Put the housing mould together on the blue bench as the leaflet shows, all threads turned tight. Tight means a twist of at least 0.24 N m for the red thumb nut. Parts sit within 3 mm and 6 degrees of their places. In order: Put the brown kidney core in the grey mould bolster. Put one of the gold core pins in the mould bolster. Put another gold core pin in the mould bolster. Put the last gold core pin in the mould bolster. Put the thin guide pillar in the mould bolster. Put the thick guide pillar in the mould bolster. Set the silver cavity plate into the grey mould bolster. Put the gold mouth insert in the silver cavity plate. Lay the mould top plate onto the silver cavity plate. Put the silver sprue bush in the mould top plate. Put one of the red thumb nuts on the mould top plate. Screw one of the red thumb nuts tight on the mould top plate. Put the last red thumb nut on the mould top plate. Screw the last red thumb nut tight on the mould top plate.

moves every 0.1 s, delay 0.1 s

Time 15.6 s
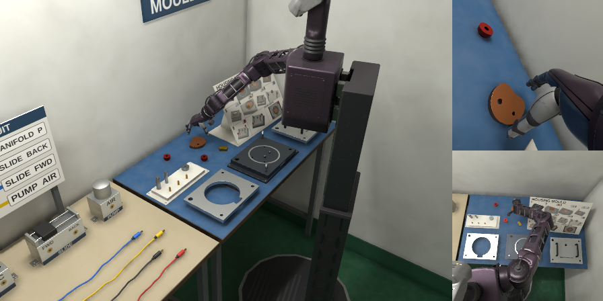C535 R467755648505598517403500525079t513493604i520585606m505585605r492533556l483532550e540670647

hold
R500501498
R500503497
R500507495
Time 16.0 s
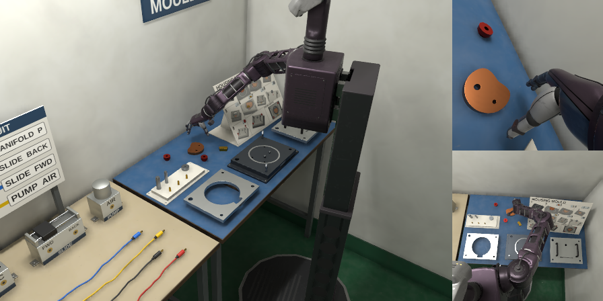C535 R467755648505598517403500525079t513493604i520585606m505585605r492533556l483532550e540671647

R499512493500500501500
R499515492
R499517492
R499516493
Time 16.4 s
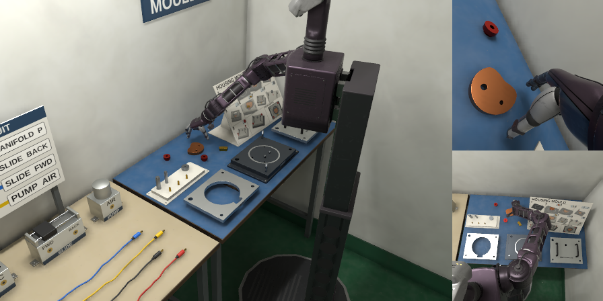C535 R466761645504599517403500525079t513493604i520585606m505585605r492533556l483532550e538676644

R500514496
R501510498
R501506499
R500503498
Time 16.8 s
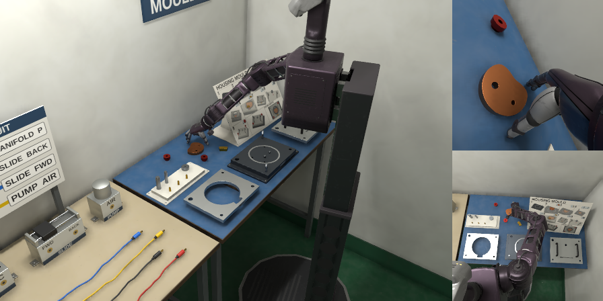C535 R466766644504599516403500525079t513493604i520585606m505585605r492533556l483532550e537679641

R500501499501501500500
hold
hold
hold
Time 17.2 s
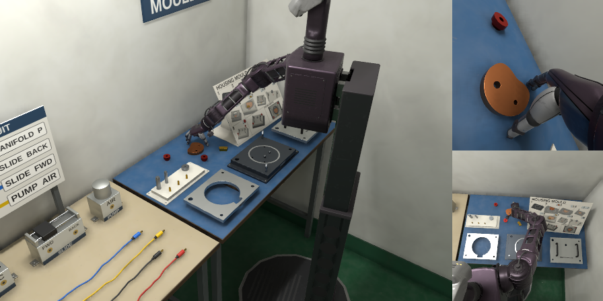C535 R466767644504598517403500526079t513493604i520585606m505585605r492533556l483532550e537680640

R501498499
R501495499
R500491499
R500488500
R501484502e502487509
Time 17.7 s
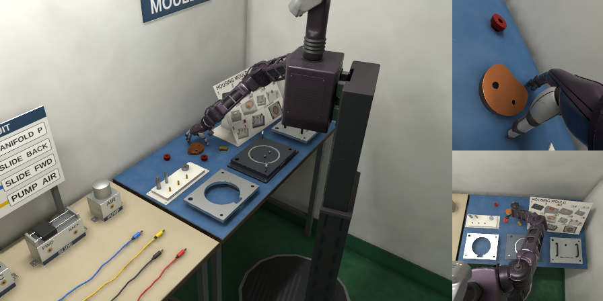C535 R466765644504598517403500525079t513493604i520585606m505585605r492533556l483532550e538678642

R502481505
R502482506
R502484506500499500500
R501488505
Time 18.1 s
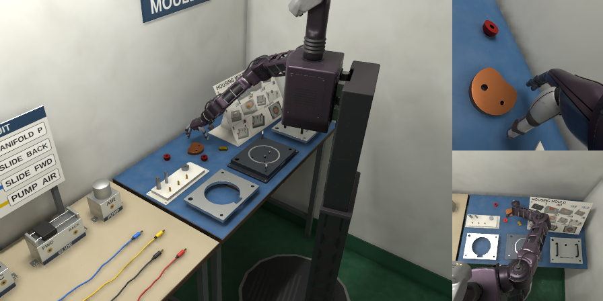C535 R466758646504598517403500525079t513493604i520585606m505585605r492533556l483532550e539672646

R501492503
hold
R500498499
hold
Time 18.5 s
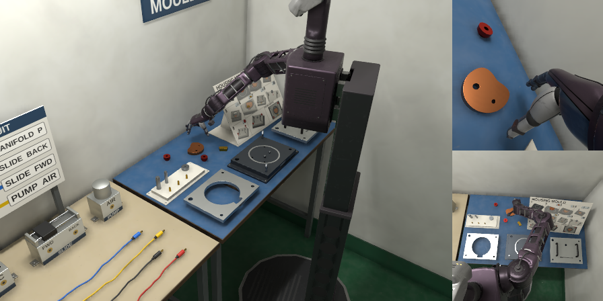C535 R467755648504598517403500525079t513493604i520585606m505585605r492533556l483532550e540671647

hold
R500498493497500500500
R500497487494500501500
R499497481492500502500
R499499478490501502500
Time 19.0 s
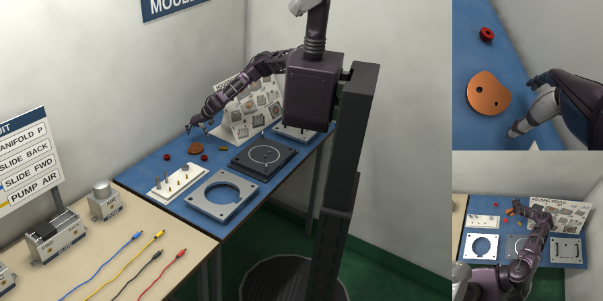C535 R466754644503599512403500525079t513493604i520585606m505585605r492533556l483532550e541671647

R498500479491501502500
R499501483493500502500
R500501490496500501500
hold
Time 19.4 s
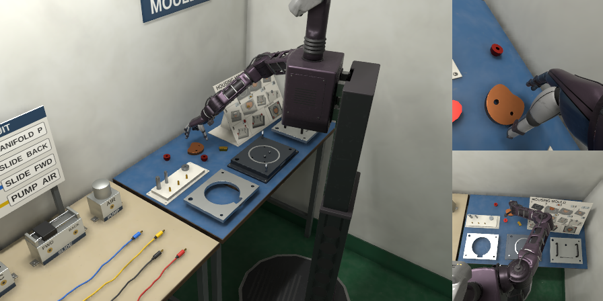C535 R466755637500600500403500525079t513493604i520585606m505585605r492533556l483532550e541672647

hold
hold
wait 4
R500503498
R500508497
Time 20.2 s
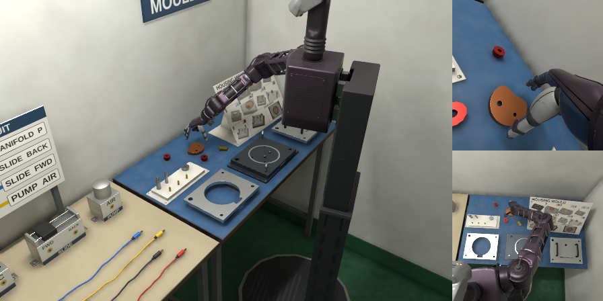C535 R465755636500600500403500525079t513493604i520585606m505585605r492533556l483532550e541673647

R501515495
R501519494e495511491
R501519495
R500517496
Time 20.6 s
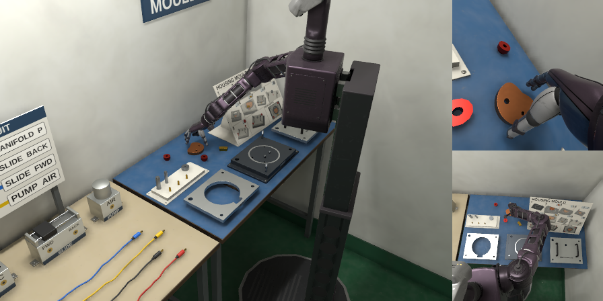C535 R465762635501600500403501525079t513493604i520585606m505585605r492533556l483532550e539677643

R500512498
R500507498
R501503499
hold
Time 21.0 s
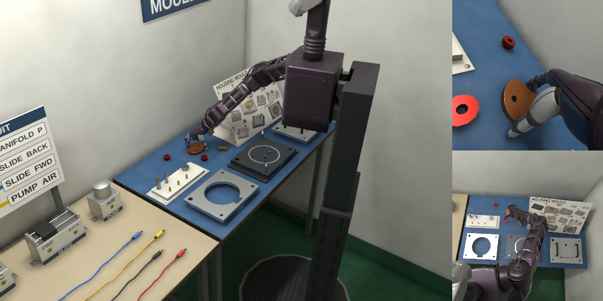C535 R465766634501600500403501525079t513493604i520585606m505585605r492533556l483532550e538679641

hold
Rt500505500i500497500m500495500
Ri500497500
Rt500504500i500498500m500495500
Rt500504500i500505499m500495500
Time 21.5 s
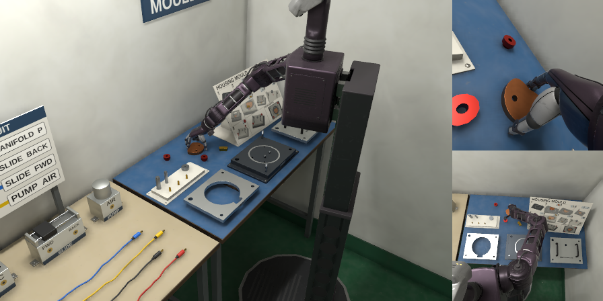C535 R465766635500600500403500525070t513498605i519581607m505581605r492533556l483532550e538679641

Rt500504500i500506498m500495500
Rt500504500m500499500
Rt500504500m500501500
Rt500499500m500499500
Rt500516500i500496501m500490500r500500499l500501499
Rt502533496i500486502m500481498r500500497l500500498
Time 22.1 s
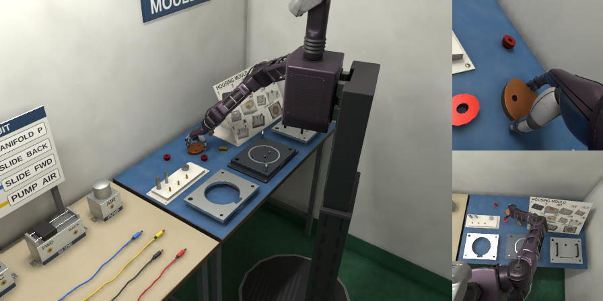C535 R465766634500600500403500525065t513503605i519582606m505579605r492533556l482533550e538679641

Rt503545489i499480502m499476496
R501496499t503544488r500500497l500500498
R503492498t504545487m499476495l501500498
R509485497500501500500r500500498
